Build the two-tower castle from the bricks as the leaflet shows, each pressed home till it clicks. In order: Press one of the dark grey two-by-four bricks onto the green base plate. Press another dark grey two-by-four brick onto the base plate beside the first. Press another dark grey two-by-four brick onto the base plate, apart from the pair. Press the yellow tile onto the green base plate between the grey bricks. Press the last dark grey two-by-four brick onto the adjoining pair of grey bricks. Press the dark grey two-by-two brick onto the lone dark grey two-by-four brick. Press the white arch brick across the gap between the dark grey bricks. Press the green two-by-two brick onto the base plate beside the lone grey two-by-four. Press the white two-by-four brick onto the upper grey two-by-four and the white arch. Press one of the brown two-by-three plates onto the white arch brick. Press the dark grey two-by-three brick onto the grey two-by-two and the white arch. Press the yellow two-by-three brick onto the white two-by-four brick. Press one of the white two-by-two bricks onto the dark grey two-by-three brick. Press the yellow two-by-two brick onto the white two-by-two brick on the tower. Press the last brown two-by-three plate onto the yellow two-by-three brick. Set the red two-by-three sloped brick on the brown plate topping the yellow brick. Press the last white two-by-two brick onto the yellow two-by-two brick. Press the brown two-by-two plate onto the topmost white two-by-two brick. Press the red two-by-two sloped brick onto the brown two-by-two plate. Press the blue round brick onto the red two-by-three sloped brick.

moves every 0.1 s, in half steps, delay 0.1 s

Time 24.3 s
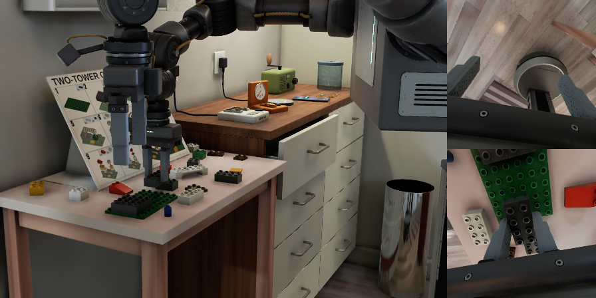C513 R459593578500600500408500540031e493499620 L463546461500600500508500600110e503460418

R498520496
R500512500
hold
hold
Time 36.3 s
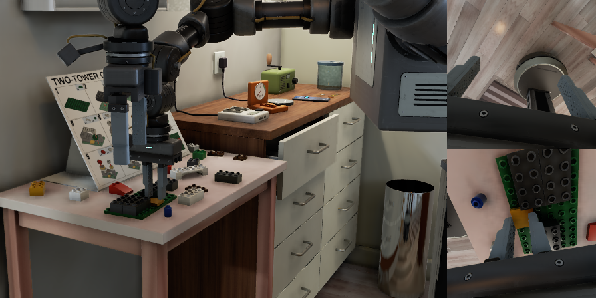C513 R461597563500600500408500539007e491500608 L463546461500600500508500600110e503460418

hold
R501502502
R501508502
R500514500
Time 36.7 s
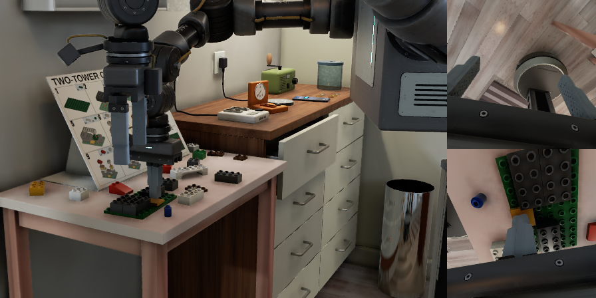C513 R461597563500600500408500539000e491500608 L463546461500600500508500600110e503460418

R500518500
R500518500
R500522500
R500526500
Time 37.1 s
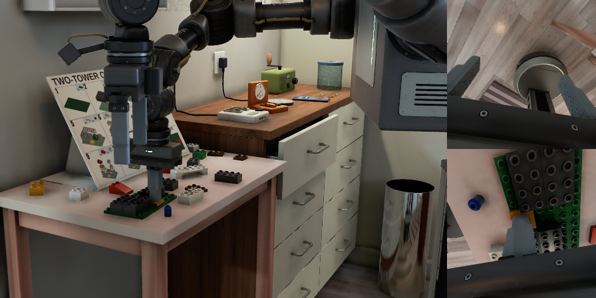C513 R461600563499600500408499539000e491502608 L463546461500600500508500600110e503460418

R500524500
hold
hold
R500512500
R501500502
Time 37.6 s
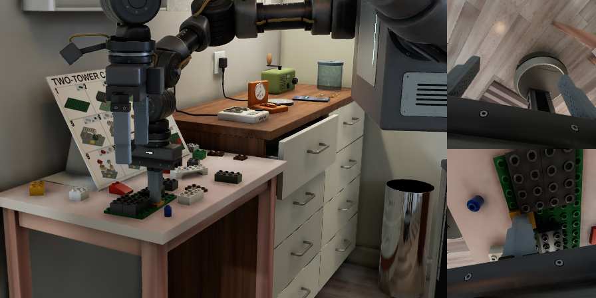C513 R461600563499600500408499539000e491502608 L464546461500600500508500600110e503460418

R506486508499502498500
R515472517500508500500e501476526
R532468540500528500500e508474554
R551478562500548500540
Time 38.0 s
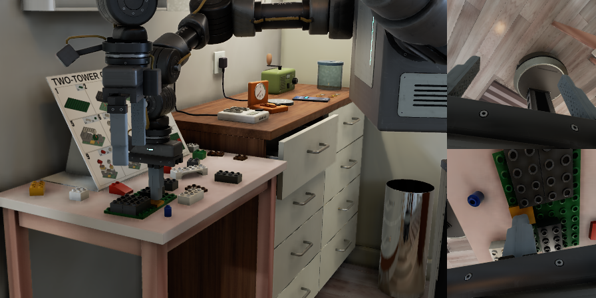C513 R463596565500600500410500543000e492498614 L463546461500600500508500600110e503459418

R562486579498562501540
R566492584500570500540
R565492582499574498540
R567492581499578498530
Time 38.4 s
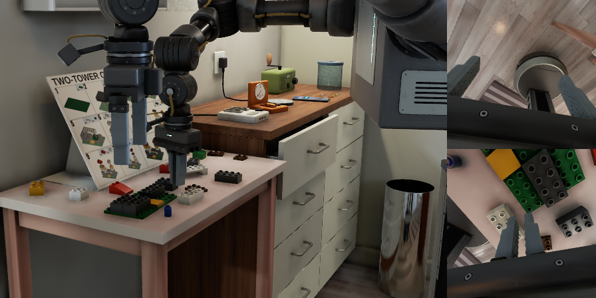C513 R475593582499600500439500579025e498499635 L463546461500600500508500600110e503459418

R565490580499578498500e544490588
R565490580500576500500e545474576 Le501502502
R566492584502578499500e552480582
R565492582499574498500e560494580 Le500502500
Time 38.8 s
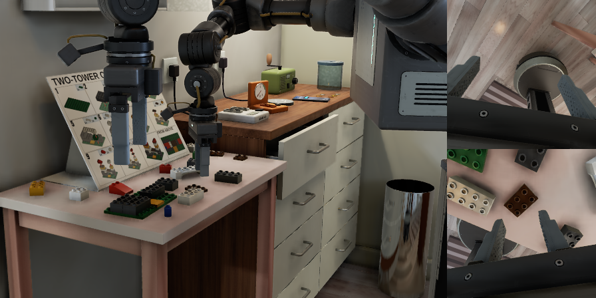C513 R489591599499600500491500600048e508496653 L463546461500600500508500600110e503460418

R560498576499564498500e563498576
R550504563499550498500e555502560
R532516540501534497500e534514535
R517522521502520499500
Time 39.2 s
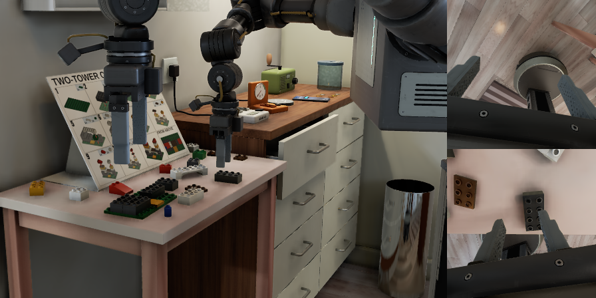C513 R501591614500600499533501594048e520497666 L463546461500600500508500600110e503460418

R505516506
hold
R500500500500500500500
hold
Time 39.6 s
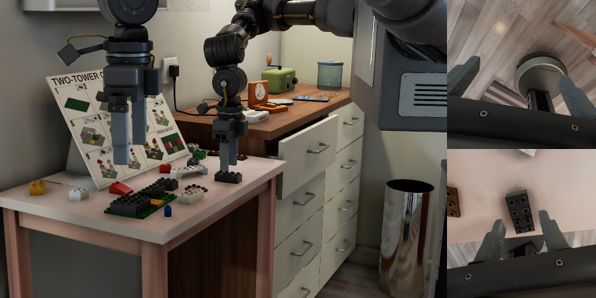C513 R502594615500600500539500592048e520499667 L463546461500600500508500600110e503460418

R500502500
R500514500
R500528500
R500532500
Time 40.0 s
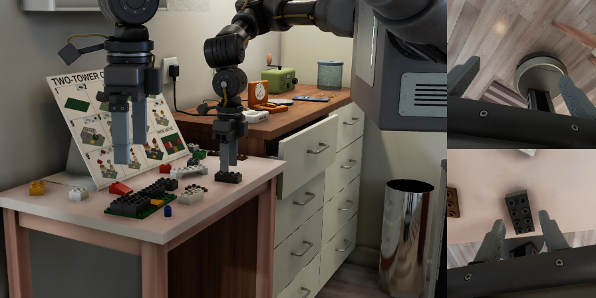C513 R502596615500600500539500592048e520501666 L463546461500600500508500600110e503460418

R501526497500500500460
R499516498500500500460
R500508500500500500460
R500502500500500500466
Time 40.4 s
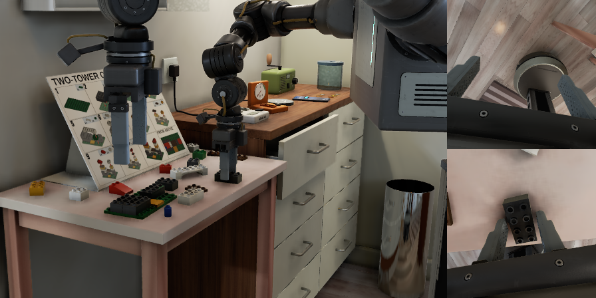C513 R502601615500600500539500592031e520503666 L463546461500600500508500600110e503460418

R501502502
hold
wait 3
R496482495
R489462485
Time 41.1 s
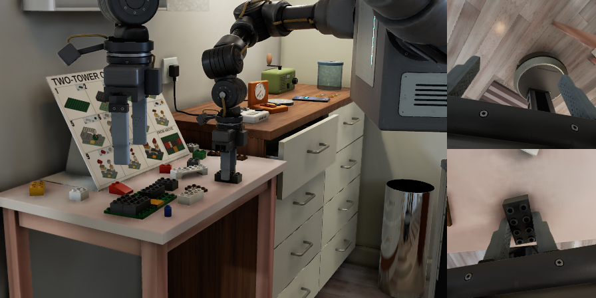C513 R502601615500600500539500592031e520503666 L463546461500600500508500600110e503460418

R466454461
R446462437
R427474417e430476418
R419484408
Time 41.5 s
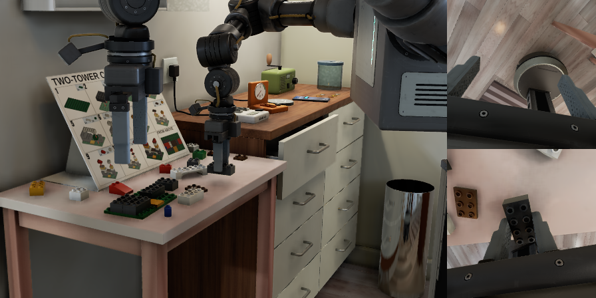C513 R494592606500600500539500592031e510497655 L463546461500600500508500600110e503460418

R417490404
R420492405
R420494405
R418494406
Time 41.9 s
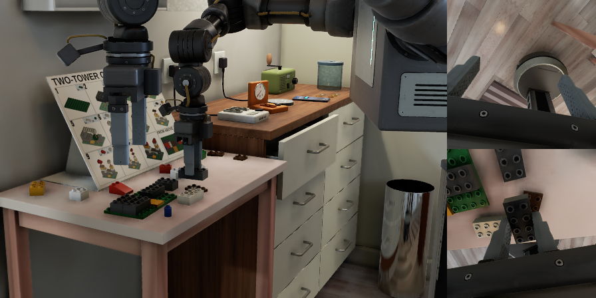C513 R476590586501600500539500592031e497497633 L463546461500600500508500600110e503460418

R418494406
R418492406
R424494414
R433494423
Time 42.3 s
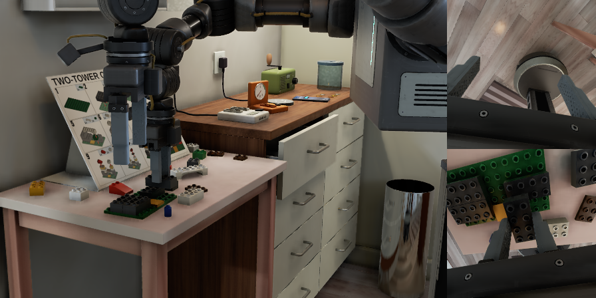C513 R459589566501600500539500592031e491497608 L463546461500600500508500600110e503460418

R445500440
R455504451
R469512468
R482516482
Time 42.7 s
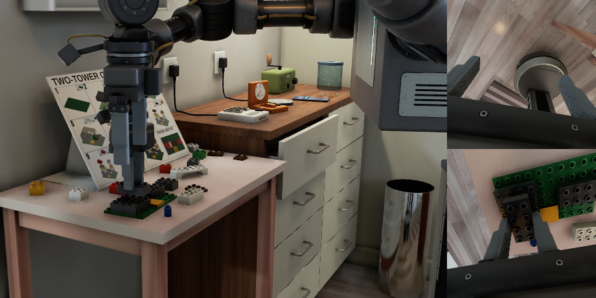C513 R448590553501600500539500592031e491499591 L463546461500600500508500600110e503460418

R493516494
R497512499
R500508500
hold
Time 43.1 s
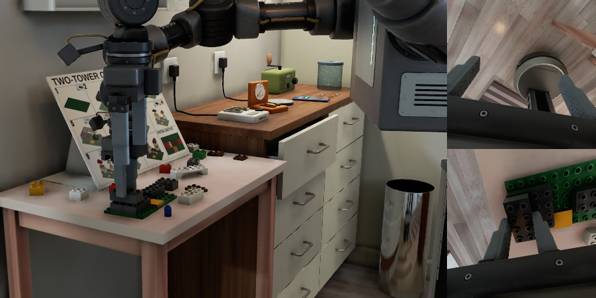C513 R447592552500600500539500592031e491502588 L463546461500600500508500600110e503460418

hold
R501500502500502500500
hold
hold
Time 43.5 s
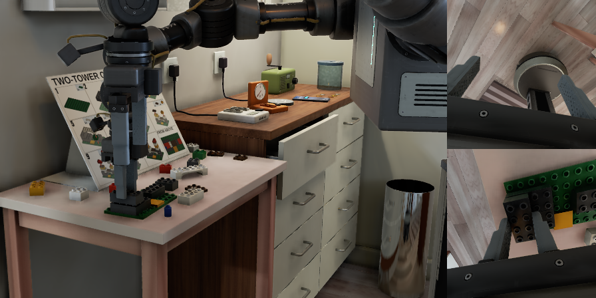C513 R447592552500600500540500592031e491502588 L463546461500600500508500600110e503460418

R500498500
R500496500
hold
hold
R502504499
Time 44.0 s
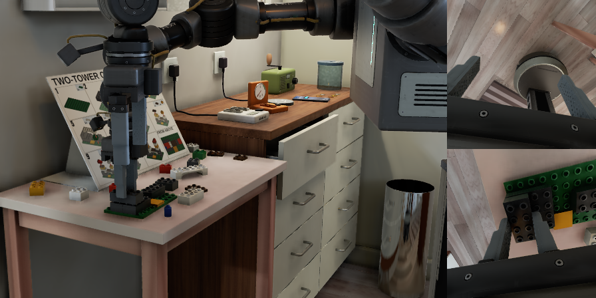C513 R447592552500600500540500592031e491501588 L463546461500600500508500600110e503460418

R502508499
R500514500
R500520500
R500526500
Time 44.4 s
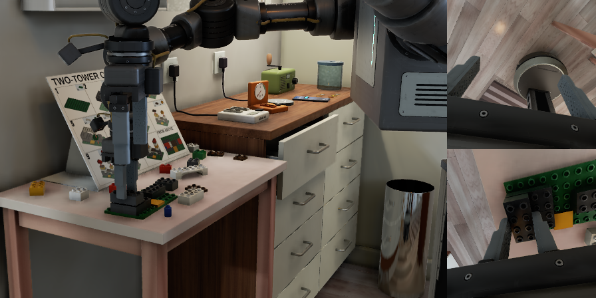C513 R447593552500600500540500592031e491502588 L463546461500600500508500600110e503460418

R500530500
hold
R500526500
hold
hold
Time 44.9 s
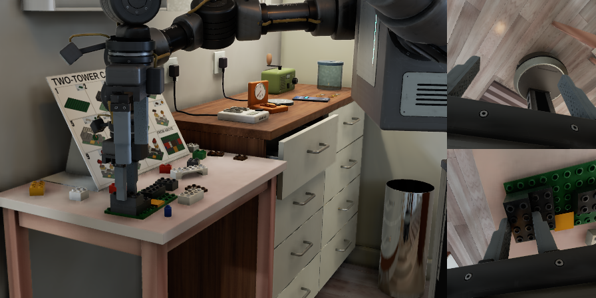C513 R447593552499600500540500592031e491503587 L464546461500600500508500600110e503460418

R500514500
R501504502499500498510
R500502500
hold
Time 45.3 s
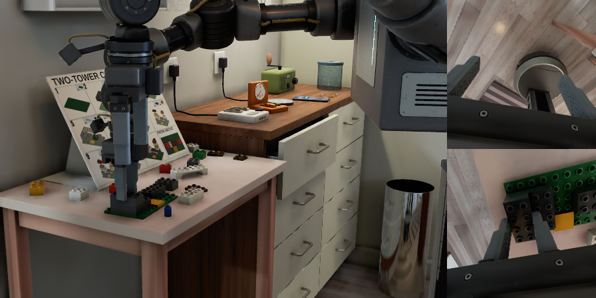C513 R447593552500600500540500592031e491502588 L463547461500600500508500600110e503460418

hold
R503494501
R502478504
R502458508500504500500
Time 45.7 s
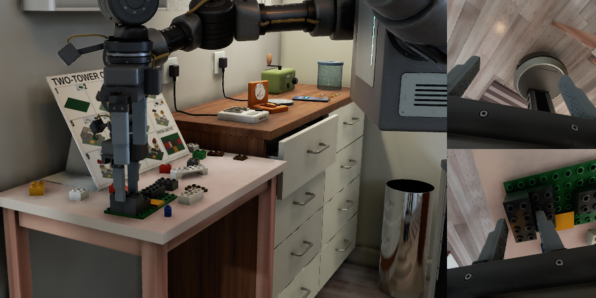C513 R447593552500600500540500592041e491501589 L463546461500600500508500600110e503460418

R508442527500514500500e495446545
R519438553500524500508e499436573
R527450580500532500500e504450602
R534468599500536500500e512458614
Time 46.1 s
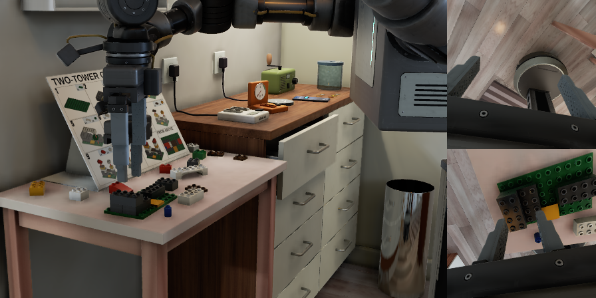C513 R449581559500600500550500586048e491490603 L463546461500600500508500600110e503460418

R536488609499540498500e518474613
R538498613499542498500
R536506609499542498500
R535510607500542500500
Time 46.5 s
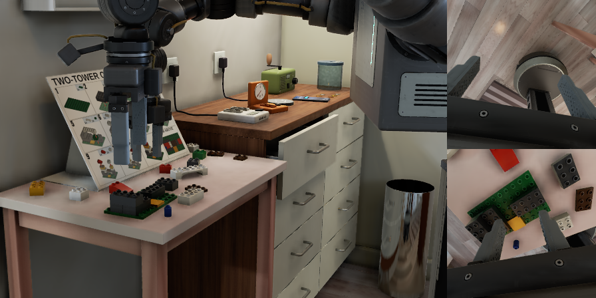C513 R457579582500600500573501568049e496487628 L463546461500600500508500600110e503460418

R536516609502544499500
R536518609500544500500
R536520609499544498500e550512591
R536520609499544498500e553508583
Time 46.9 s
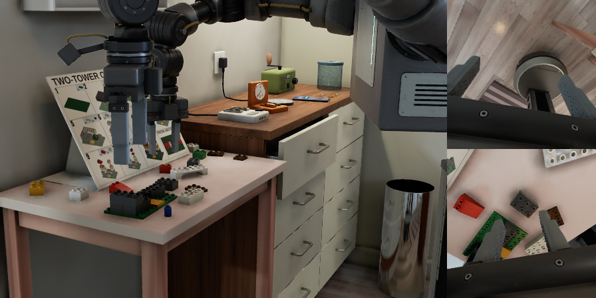C513 R464582605499600500591501541049e505491648 L463546461500600500508500600110e503460418

R536520609500542500500
R538520608502540499500
R536518609502540499500
R534520604500538500500
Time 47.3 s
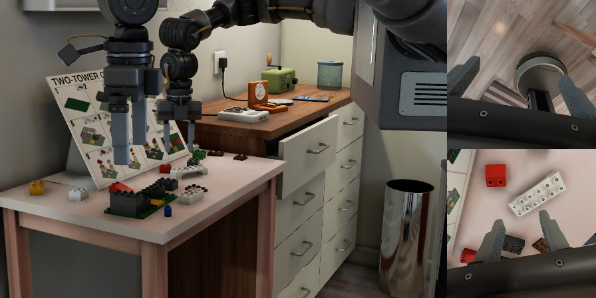C513 R473587631500600500600500508049e518493664 L463546461500600500508500600110e503460418

R530524592500532500500
R525526577500524500500
R516528548500516500500
R509526524500510500500
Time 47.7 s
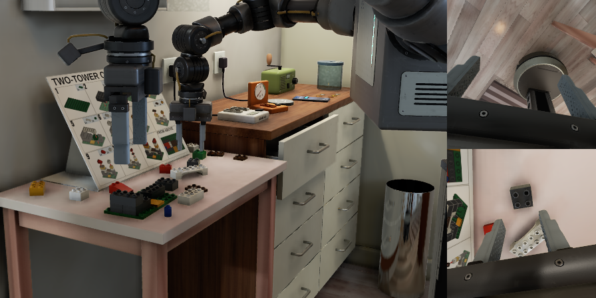C513 R478591646500600499599500490049e527497673 L463546461500600500508500600110e503460418

R502516508
hold
hold
hold
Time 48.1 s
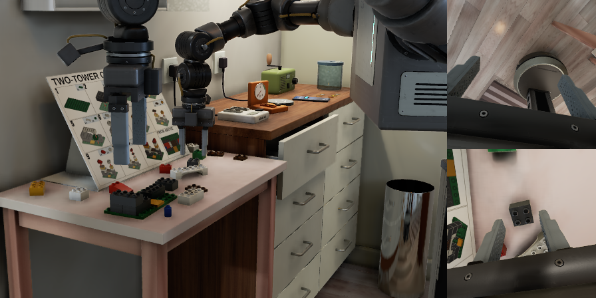C513 R479594648500600499599500487049e528498673 L463546461500600500508500600110e503460418

hold
R500516500e492502497
R502532499
R502536499502500499500
R500530500502500499460
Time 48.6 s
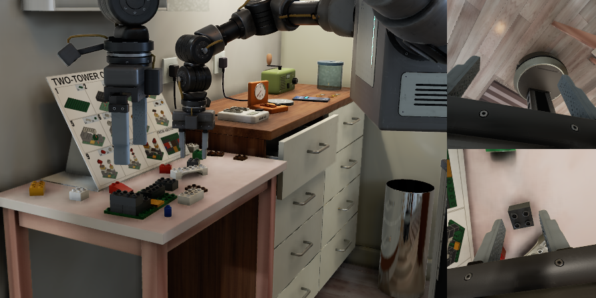C513 R479598648500600500599500487049e527500672 L463546461500600500508500600110e503460418

R500520500500500500460
R500510500500500500460
R500502500500500500460
R502500499500500500469
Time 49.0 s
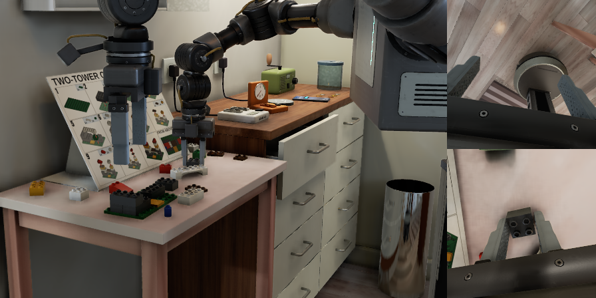C513 R479602648500600500599500487031e526502671 L463546461500600500508500600110e503460418

hold
hold
hold
hold
R497480495
